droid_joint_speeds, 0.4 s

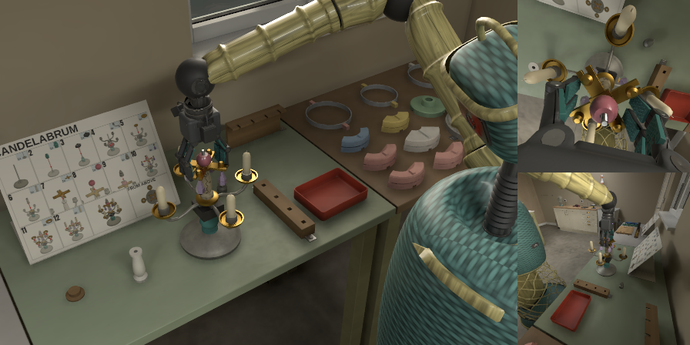R joints 128 17 59 97 -54 -72 76, 714 50 239, -1 -1 -100, -22 -98 1, 80. Torso joints 520. Camera -168 734 1062, 57 -56 -61, -71 -71 -1

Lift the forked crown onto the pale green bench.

[0.10, 0.01, 0.09, -0.10, 0.10, -0.18, 0.00, 0.32, 0.000]
